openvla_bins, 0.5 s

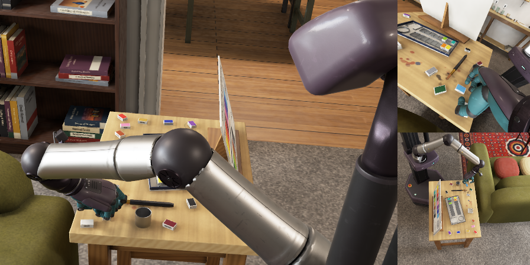R -232 184 1186, -12 66 74, 99 0 16, 21, tips 17 22 106, 17 72 108, 6 44 74, -10 40 66, -22 39 60. Base. Camera 818, 9 -85 -52

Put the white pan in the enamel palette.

116 137 120 133 128 129 58 128 128 128 128 128 128 128 128 128 128 128 128 128 128 128 128 128 128
